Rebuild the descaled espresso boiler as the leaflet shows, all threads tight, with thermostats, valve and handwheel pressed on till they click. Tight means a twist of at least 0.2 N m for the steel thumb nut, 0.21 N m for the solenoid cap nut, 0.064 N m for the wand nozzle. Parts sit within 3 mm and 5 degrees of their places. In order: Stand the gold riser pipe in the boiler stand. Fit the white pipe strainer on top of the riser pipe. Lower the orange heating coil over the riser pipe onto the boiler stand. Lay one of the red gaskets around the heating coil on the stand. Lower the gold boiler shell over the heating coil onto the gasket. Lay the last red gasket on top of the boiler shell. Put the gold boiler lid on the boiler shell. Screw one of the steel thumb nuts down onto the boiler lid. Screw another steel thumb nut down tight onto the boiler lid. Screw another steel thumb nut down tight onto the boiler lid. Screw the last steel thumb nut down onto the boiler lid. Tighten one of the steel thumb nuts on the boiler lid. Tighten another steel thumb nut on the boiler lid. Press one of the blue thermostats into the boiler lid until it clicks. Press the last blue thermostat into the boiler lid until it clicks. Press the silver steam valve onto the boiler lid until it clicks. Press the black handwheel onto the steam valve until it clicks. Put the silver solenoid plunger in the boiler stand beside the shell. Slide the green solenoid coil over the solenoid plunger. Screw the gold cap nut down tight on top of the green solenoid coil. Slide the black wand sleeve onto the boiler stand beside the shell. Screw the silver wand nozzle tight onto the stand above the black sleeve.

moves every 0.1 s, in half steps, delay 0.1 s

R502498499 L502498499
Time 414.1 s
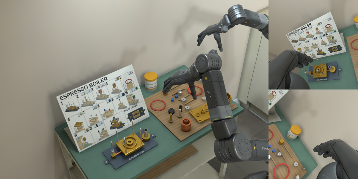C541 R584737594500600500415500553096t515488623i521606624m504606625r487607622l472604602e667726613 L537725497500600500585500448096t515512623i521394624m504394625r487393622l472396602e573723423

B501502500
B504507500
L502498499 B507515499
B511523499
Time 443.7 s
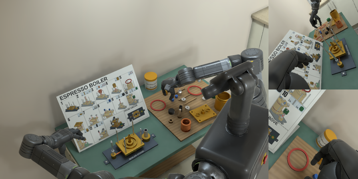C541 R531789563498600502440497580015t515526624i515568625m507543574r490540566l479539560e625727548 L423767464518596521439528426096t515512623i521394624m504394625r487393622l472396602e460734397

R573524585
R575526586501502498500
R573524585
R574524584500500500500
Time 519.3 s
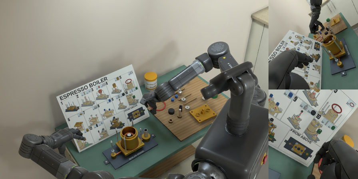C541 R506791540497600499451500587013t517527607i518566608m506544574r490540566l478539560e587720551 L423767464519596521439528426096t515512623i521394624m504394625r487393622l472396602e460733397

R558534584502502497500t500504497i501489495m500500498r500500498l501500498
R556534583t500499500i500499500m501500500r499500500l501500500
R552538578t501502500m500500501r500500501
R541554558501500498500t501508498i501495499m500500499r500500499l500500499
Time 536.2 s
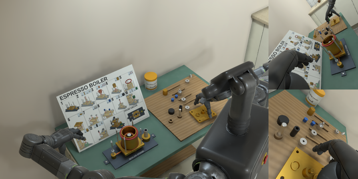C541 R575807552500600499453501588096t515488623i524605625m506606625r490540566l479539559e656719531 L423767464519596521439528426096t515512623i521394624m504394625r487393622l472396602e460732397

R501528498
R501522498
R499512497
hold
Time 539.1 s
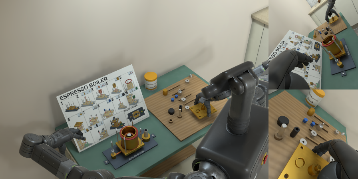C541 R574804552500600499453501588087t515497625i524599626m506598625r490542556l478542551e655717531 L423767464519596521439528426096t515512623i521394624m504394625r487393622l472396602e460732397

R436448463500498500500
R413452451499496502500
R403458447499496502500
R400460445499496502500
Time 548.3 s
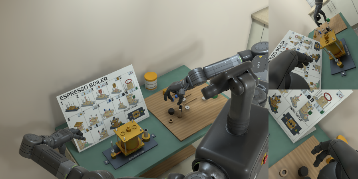C541 R539787550499600500420500559044t515524624i524595626m506569625r490541566l479539560e636718544 L423767464519596521439528426096t515512623i521394624m504394625r487393622l472396602e460732397

R575546559501488498500i500487500
R559564545500490500500i500487500
R537574528502494501500i500488500
R520568514t501509498i500497500m500495499r500500499l500500499
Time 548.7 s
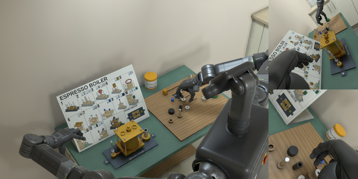C541 R554796562500600499415500553037t515523624i524579625m506571625r490541566l479539560e647719538 L423767464519596521439528426096t515512623i521394624m504394625r487393622l472396602e460732397

R507550504501498498500t502526492i499491498m500487496r500500497l500500497
R501526498t500498500i500497500m500501500r500499500l500500499
R499510497l500500501
hold
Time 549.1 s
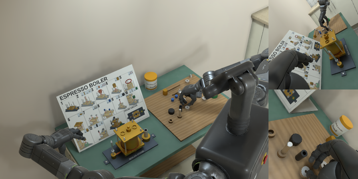C541 R556808564501600500414501551013t516539620i523570624m506563623r490540565l479539558e644719540 L423767464519596521439528426096t515512623i521394624m504394625r487393622l472396602e460732397

Rm500503501
hold
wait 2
R499496497
R498496496
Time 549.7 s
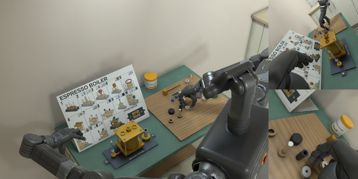C541 R556808564501600500414501551033t515523624i524571625m506571625r490540566l478539560e644719540 L423767464519596521439528426096t515512623i521394624m504394625r487393622l472396602e460732397

hold
hold
R502498497
R502508497501500503500
R502518497
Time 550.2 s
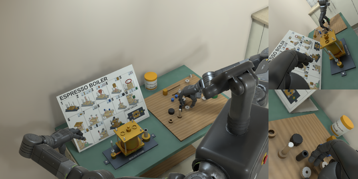C541 R556808564500600500414501551033t515523624i524571625m506571625r490540566l478539560e643719540 L423767464519596521439528426096t515512623i521394624m504394625r487393622l472396602e460732397

R500522496
R500518496
R500510496
hold
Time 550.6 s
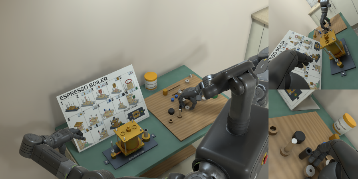C541 R556812564499600500414499551033t515523624i524571625m506571625r490540566l478539560e642720541 L423767464519596521439528426096t515512623i521394624m504394625r487393622l472396602e460732397

R501498498
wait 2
Rt500504500i500495500m500495500
hold
Ri500495500m500495500
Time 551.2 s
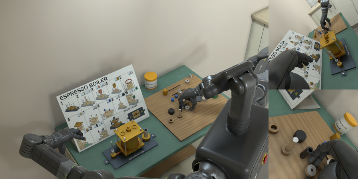C541 R556813564499600500414499551032t515524624i524570625m506570625r490540566l478539560e641720541 L423767464519596521439528426096t515512623i521394624m504394625r487393622l472396602e460732397

Rt500503501i500495500m500495500
Ri500495500m500495500
Rt500503500i500495500m500495500
Rt499501500i500495500m500495500
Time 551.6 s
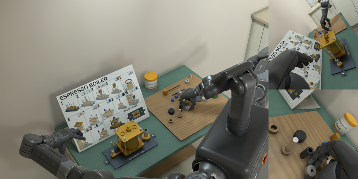C541 R556813564499600500414499551021t516528625i524563625m506563625r490540566l478539560e641720541 L423767464519596521439528426096t515512623i521394624m504394625r487393622l472396602e460732397

Rt500505498i500499499m500499499r500501499l500500499
Rt500510497i499498498m500498498r500500498l501500498
Rt501513497i499497499m500498498r500500497l501500497
R501490498t501510498i499496499m500496498r500500497
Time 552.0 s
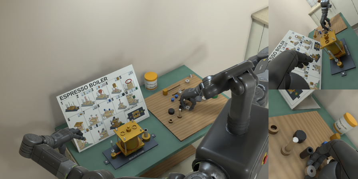C541 R556813564499600500414499551019t515529624i524562625m506562625r490540565l479539559e641720541 L423767464519596521439528426096t515512623i521394624m504394625r487393622l472396602e460732397

R499478497i499495499m500495498r500500497l501500497
R499468497i499494498r500500497
R499466497r500500497l500500498
R501474498r500500497l500500498
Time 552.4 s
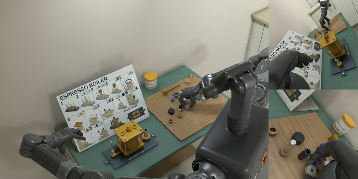C541 R556810564499600500414499551018t516530624i524562625m506562625r491540562l479539555e643720540 L423767464519596521439528426096t515512623i521394624m504394625r487393622l472396602e460732397

R501484498
Ri499495499r499501497l500501498
R499496497
hold
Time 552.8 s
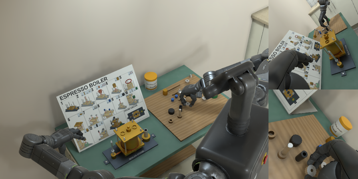C541 R556807564499600500414499551018t515529624i524562625m506562625r491540558l479540553e645719539 L423767464519596521439528426096t515512623i521394624m504394625r487393622l472396602e460732397

R499494497r500501499l500501499
R502480497
R499462495
R487442483500498500500r500502499l500501499
